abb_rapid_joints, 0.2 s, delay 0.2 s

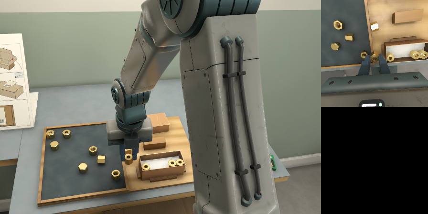R joints -6 29 5 123 -4 28 16, 470 73 889, 1 1 -100, -4 -100 -1, 21. Torso joints 535. Base. Camera -36 171 1509, 72 -25 -65, -25 -96 9
MoveAbsJ [-5.6,28.5,5.1,123.0,-4.4,28.2,16.3], vmax, fine, tool0;
g_MoveTo 21.2;
Set_torso [534.7];
Set_base [0.0,0.0,0.0];

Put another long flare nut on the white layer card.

MoveAbsJ [3.8,26.0,5.1,127.1,-4.9,27.0,6.7], vmax, fine, tool0;
g_MoveTo 12.4;
Set_base [0.1,0.0,0.0];
